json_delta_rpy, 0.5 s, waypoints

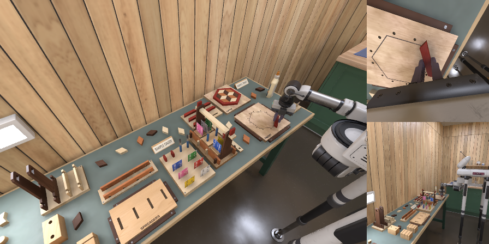R 555 -278 49, 0 -1 -100, -87 -49 0, 17. Base. Camera 258 570 809, 58 -37 -72, -57 -82 -4

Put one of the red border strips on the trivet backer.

{"arm": {"position": {"x": 0.0, "y": 0.2, "z": -13.1}, "grip": 0.09}, "base": {"forward": -0.1, "left": 0.1, "turn_left": 0.0}}
